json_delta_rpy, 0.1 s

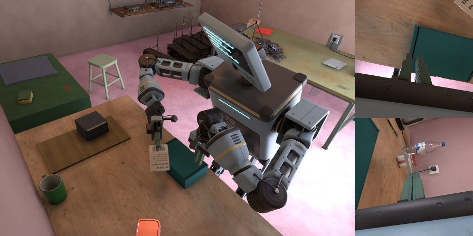R 483 -105 1051, 53 84 -12, 6 10 99, 0. L 393 42 1029, 14 0 -99, 1 -100 1, 10. Base. Camera 902 460 1772, -52 -57 -63, -77 64 5

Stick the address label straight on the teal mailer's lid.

{"right": {"position": {"x": -3.7, "y": 1.6, "z": -0.5}, "rotation": {"roll": 0.2, "pitch": -0.1, "yaw": 1.4}}}
